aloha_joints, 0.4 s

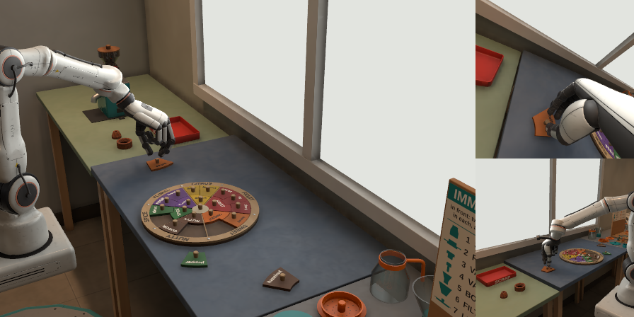R joints -28 -1 118 -58 58 68, 555 150 837, 0 0 -100, 86 -50 0, 18, tips 21 47 176, 34 86 178, 9 86 178, -14 57 94, -30 55 84. Torso joints 307. Base. Camera -122 -1614 1696, 44 78 -43, 87 -50 -1
[-0.494, -0.011, 2.058, -1.015, 1.015, 1.178, 0.13, 0.021, 0.047, 0.176, 0.034, 0.086, 0.178, 0.009, 0.086, 0.178, -0.014, 0.057, 0.094, -0.030, 0.055, 0.084, 0.307, 0.000, 0.000, 0.000]

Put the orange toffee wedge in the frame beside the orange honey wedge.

[-0.491, -0.011, 2.062, -1.005, 1.002, 1.178, 0.13, 0.021, 0.047, 0.176, 0.034, 0.086, 0.178, 0.009, 0.086, 0.178, -0.014, 0.057, 0.093, -0.030, 0.055, 0.084, 0.307, 0.000, 0.000, 0.000]
